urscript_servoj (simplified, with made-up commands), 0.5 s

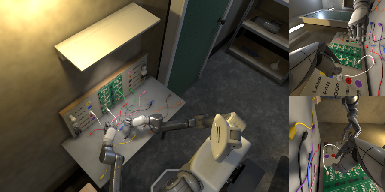R joints 23 20 -51 95 -32 -13 10, 646 57 103, 88 21 -42, 1 88 47, 10, tips 15 32 134, 16 69 135, 7 47 80, -11 43 71. L joints 19 53 -37 115 20 -9 -10, 666 199 192, 84 -21 -50, -11 84 -53, 9, tips 16 -32 135, 17 -68 135, 7 -47 80, -11 -44 71. Torso joints 808. Base. Camera 113 529 1492, 35 -43 -83, -72 -69 6
right: servoj([0.3973, 0.3440, -0.8817, 1.6565, -0.5547, -0.2207, 0.1815])
right: rq_move(231)
right: set_thumb([0.015, 0.032, 0.134])
right: set_index([0.016, 0.069, 0.135])
right: set_middle([0.007, 0.047, 0.080])
right: set_ring([-0.011, 0.043, 0.071])
left: servoj([0.3304, 0.9255, -0.6384, 2.0062, 0.3464, -0.1491, -0.1702])
left: rq_move(232)
left: set_thumb([0.016, -0.032, 0.135])
left: set_index([0.017, -0.068, 0.135])
left: set_middle([0.007, -0.047, 0.080])
left: set_ring([-0.011, -0.044, 0.071])
set_torso([0.808])
set_base([0.000, 0.000, 0.0000])

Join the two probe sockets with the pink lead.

right: servoj([0.3295, 0.4381, -0.9148, 1.8718, -0.5648, -0.6025, 0.1754])
right: rq_move(230)
right: set_thumb([0.016, 0.032, 0.135])
left: servoj([0.2735, 0.8286, -0.5515, 2.0986, 0.4089, -0.4157, 0.0385])
left: set_ring([-0.011, -0.044, 0.072])
set_base([0.000, 0.000, 0.0001])
